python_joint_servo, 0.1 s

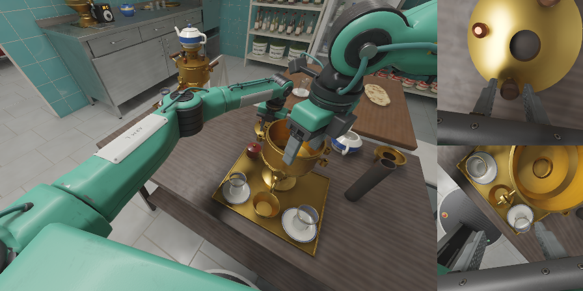R joints 126 33 -101 121 -60 83 37, 418 -85 1000, 1 1 -100, 72 -69 0, 70. L joints 85 -3 -91 41 86 -85 -150, 753 -32 764, 2 1 -100, -25 -97 -2, 38. Torso joints 482. Base. Head 15 46. Camera 133 20 1274, 67 18 -72, 26 -96 0
right.servo_j([2.205, 0.569, -1.764, 2.110, -1.040, 1.443, 0.648])
right.gripper.move(0.070)
left.servo_j([1.482, -0.055, -1.594, 0.710, 1.503, -1.486, -2.626])
left.gripper.move(0.038)
torso.move(0.482)
base.move(0.000, 0.000, 0.000)
head.move(0.266, 0.800)

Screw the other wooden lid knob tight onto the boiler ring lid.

left.servo_j([1.481, -0.057, -1.592, 0.706, 1.501, -1.487, -2.665])
left.gripper.move(0.040)
